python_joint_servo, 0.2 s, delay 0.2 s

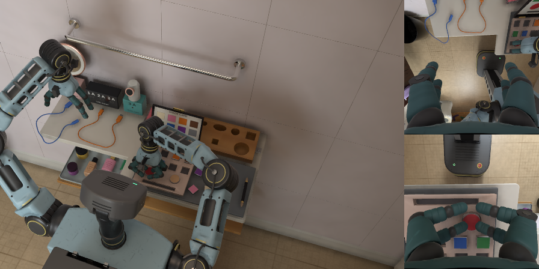R joints 113 2 -109 80 -49 84 156, 394 54 32, -26 -1 -97, -4 100 0, 11, tips 19 -13 108, 19 14 108, -19 14 108, -19 -14 108. L joints -16 136 48 81 -46 116 -63, 393 310 321, 0 0 -100, 0 -100 0, 112, tips 19 66 131, 19 -66 131, -19 -66 131, -19 66 131. Torso joints 507. Base. Camera -403 -338 1525, 57 15 -81, 32 -94 6
right.servo_j([1.979, 0.039, -1.899, 1.389, -0.859, 1.463, 2.720])
right.gripper.move(0.011)
right.move_thumb(0.019, -0.013, 0.108)
right.move_index(0.019, 0.014, 0.108)
right.move_middle(-0.019, 0.014, 0.108)
right.move_ring(-0.019, -0.014, 0.108)
left.servo_j([-0.271, 2.368, 0.844, 1.408, -0.801, 2.017, -1.093])
left.gripper.move(0.112)
left.move_thumb(0.019, 0.066, 0.131)
left.move_index(0.019, -0.066, 0.131)
left.move_middle(-0.019, -0.066, 0.131)
left.move_ring(-0.019, 0.066, 0.131)
torso.move(0.507)
base.move(0.000, 0.000, 0.000)

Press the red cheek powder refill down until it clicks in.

right.servo_j([1.951, 0.033, -1.921, 1.392, -0.879, 1.431, 2.716])
right.gripper.move(0.007)
right.move_thumb(0.019, -0.012, 0.109)
right.move_index(0.019, 0.012, 0.109)
right.move_middle(-0.019, 0.012, 0.109)
right.move_ring(-0.019, -0.012, 0.109)
left.servo_j([-0.273, 2.369, 0.844, 1.406, -0.801, 2.017, -1.094])
